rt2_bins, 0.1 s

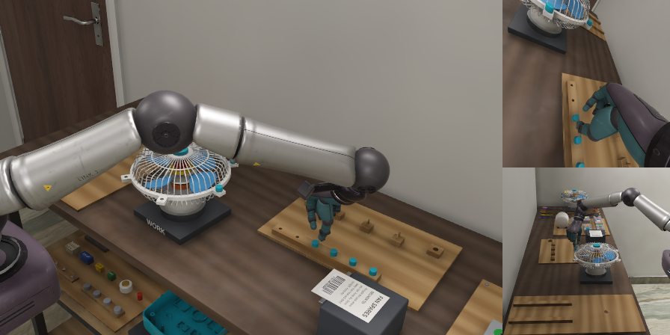R 581 -346 66, 0 0 -100, 51 86 0, 12, tips 15 28 124, 15 65 126, 7 44 75, -10 40 66, -21 39 60. Base. Camera -213 -782 751, 68 52 -52, 63 -78 3

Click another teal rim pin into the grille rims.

0 128 128 123 128 128 128 223 128 128 128 128 128 128 128 128 128 128 128 128 128 128 128 128 128 128
